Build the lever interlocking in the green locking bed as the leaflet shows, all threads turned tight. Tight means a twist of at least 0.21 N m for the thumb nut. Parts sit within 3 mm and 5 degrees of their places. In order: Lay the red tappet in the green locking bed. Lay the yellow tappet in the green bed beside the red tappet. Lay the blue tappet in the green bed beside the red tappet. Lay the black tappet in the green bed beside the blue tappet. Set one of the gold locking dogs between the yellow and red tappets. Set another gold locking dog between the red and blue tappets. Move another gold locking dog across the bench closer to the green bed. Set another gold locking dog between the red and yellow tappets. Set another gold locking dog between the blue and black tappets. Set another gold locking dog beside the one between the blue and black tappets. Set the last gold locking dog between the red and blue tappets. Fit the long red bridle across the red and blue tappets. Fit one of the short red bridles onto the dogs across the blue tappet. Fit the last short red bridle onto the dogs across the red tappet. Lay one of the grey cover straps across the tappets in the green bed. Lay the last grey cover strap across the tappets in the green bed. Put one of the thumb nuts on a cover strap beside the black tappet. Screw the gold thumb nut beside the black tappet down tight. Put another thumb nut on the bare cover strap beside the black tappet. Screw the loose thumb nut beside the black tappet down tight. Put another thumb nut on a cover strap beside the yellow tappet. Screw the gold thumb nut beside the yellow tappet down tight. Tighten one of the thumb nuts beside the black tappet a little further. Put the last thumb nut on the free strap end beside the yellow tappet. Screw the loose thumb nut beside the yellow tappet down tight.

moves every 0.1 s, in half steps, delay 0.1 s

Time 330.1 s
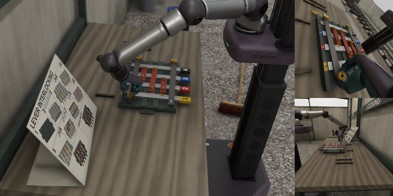C538 R490724547500600500574500567021t515528624i524564625m506563625r489543556l478542551e545628548

R503498503
hold
Rt502512497i499494499m500495498
Rt500501500i500500501m500499500
Rt500498500i500502500m500502500
Rt500496500i500504500m500504500
Rt500494499i500508499m500509499r500499502l500499501
Rt500494500i500506500m500508500r500499504l501498505
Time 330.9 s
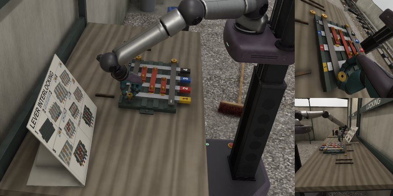C538 R490724547500600500575500566026t515525625i524567625m506566625r489543556l478542551e544628548

Rt500497500m500505500l500499503
Rr500499506l501498503
R504498502500476500500t500501500l501498503
R504498502500436500500r500499505
R504498502499396502500r500500502
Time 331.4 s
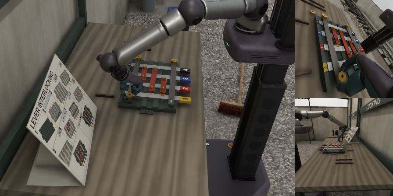C538 R490724547500600500571500571038t515520624i524573625m506573625r490541564l479538557e546626546

R503496499499374502500r500500502l500500501
R502496501500364500500l500500501e573420445
R502496501502362501500
R501496503502362501500l501501501
R504496502502362501500
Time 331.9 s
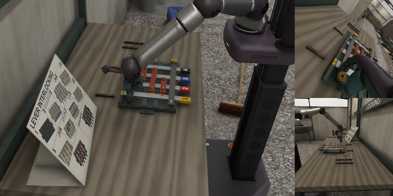C538 R490724547500600499490501599037t515520624i524573625m506573625r490540566l478538558e560610535

R504496500502362501500
R504496500502362501500
R504498500500362500500
R504498500500362500500
R506498501498362499500e522528470
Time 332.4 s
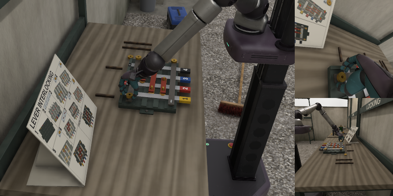C538 R490724547500600501412500547037t515520624i524573625m506573625r490541566l479539559e569602533

R506498501498362499500e507550470
R508498501498362499500
R508498501500362500500
R505498504499362502500
R503498503497362501500e421546548
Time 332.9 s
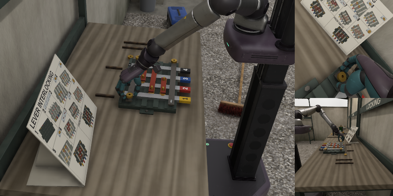C538 R490724547500600501412501452037t515520624i524573625m506573625r490541566l479539559e565611531

R503496503498362499500
R504498506498362499500
R505498504498362499500e433562551
R502498505498362499500
R502498505499362497500
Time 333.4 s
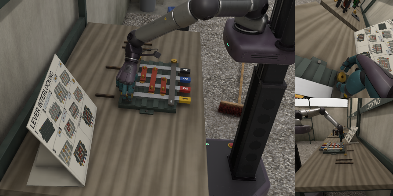C538 R490724547499600500491500400037t515521624i524573625m506573625r490541566l479539559e551622541

R502498505501362498500
R502498505501362498500
R502498505500364500500
R503498503500364500500
R503498503501364498500
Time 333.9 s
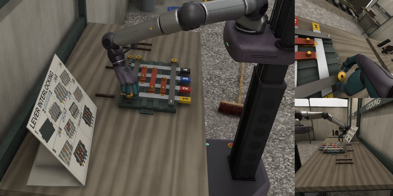C538 R490724547499600500578501438037t515521624i524573625m506573625r490541566l479539559e544635548

R504498502501364498500
R504498502501364498500
R503498499500364500500
R503498499500364500500
R503498499500364500500
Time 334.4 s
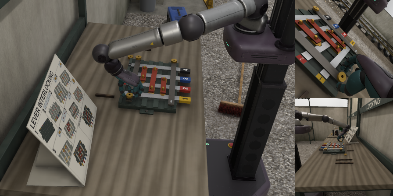C538 R490724547500600500598500521037t515521624i524573625m506573625r490541566l479539559e547643544

R502498501500364500500
R502498501502364501500
R501496503502362501500
R503494503502386501500e611498425
R503494503502428501500
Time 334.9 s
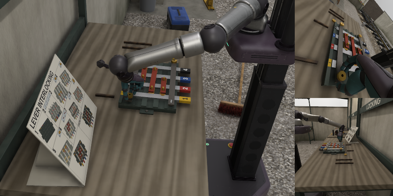C538 R490724547501600499528501596037t515521624i524573625m506573625r490541566l479539559e571643522

hold
R501498503501490503500
hold
hold
R504498502500500500500t500505500i500495500m500496500
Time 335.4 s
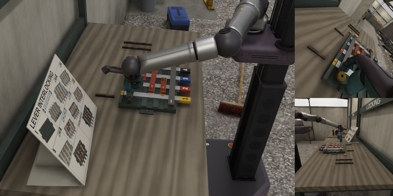C538 R490724547500600500507500600037t515521624i524573625m506573625r490541566l479539559e576643520

hold
Rt500505500i500494500m500496500
Rt500504500i500494500m500496500
Rt500504500i500494500m500496500
Rt500502500i500499500m500496500
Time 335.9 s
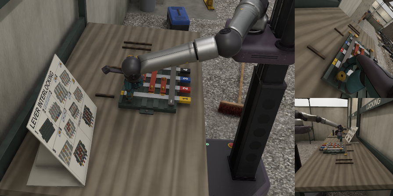C538 R491724547500600500507500600025t515526625i524566626m506567625r490541566l479539559e575643520

Rt500499499m500496500
Ri499500499m500496500
Rt500506499i499495499m500499500
Rt501515497i499491498m500495498r500500497l500500498
Rt501518496i499489498m500493497
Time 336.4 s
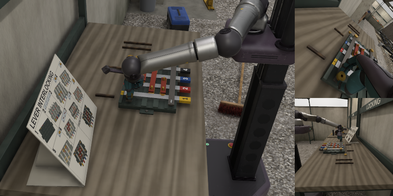C538 R491724547500600500507500600023t515527624i524565626m506565625r490541566l479539559e575643520

Ri498490497r500500497l501500497
R501498503500508500500i498489497m499493497r500500497
R501500503499544502500t502517496r500500497l501501498
R501500503499586502500t502517495m499492497r500500497l500500498
R501500503498618499500t503518495r500500497l500500498
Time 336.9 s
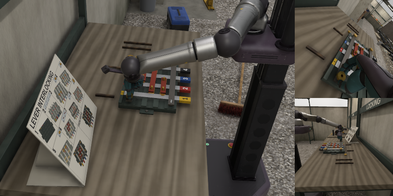C538 R490724547500600500519500598021t514529624i524565626m506564625r490540561l479540555e570644523

R503500503498632499500t504520494i498487496l500500498
R503500503499638497500t504522493i498486496m500490496r500501497l500501498
R503500503499640497500
R503500503499640497500i497486495r500501498l500501499
R503498503498640499500t505523492m500491496r500501499l500501499
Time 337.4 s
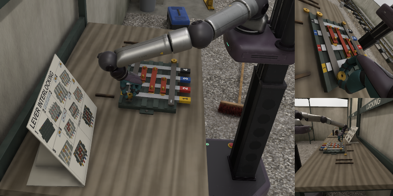C538 R490724547499600500590500543020t514529624i525564626m506563625r490541557l478540552e548644542

R503498503498640499500
R503498503498640499500
R503498503498640499500i498487496m500492497r500501499
R504498502498640499500
R505500502498640499500
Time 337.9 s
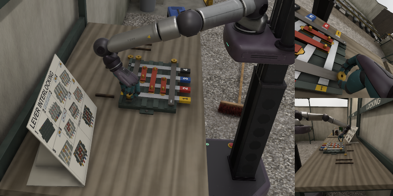C538 R490724547500600501590500457020t514528624i524564626m506563625r490542557l478541551e544638548

R505500502497640501500
R505500502497640501500
R505498502500640500500e541434462
R505498502500640500500
R504498502500640500500
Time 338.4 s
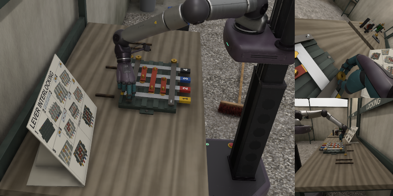C538 R490724547500600500513500401020t514528624i524564626m506563625r490543556l478541551e549623543

R504498502500640500500e570444446
R504500500500640500500
R506500501500640500500
R506498501499640502500e581458451
R506498501499640502500
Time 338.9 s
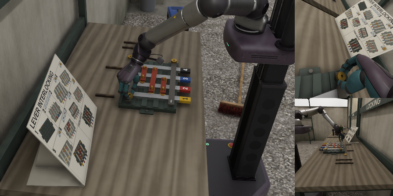C538 R490724547501600500418500442020t514528624i524563626m506563625r490543556l478541551e565610532

R504498500500640500500
R504500502500640500500t506525492m500493498l500501500
R504498502502640501500
R504498502502640501500e479486523
R504498500501640498500
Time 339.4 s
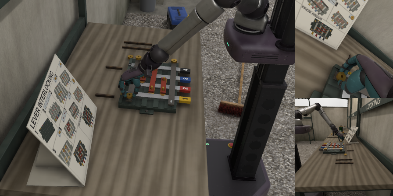C538 R490724547499600499407500537020t514527624i524563626m506562625r490543556l478542551e569602533

R504500500501640498500
R504500500501640498500
R504500500501640498500
R504500500499640497500
R503500499499638497500t508525492m499493497
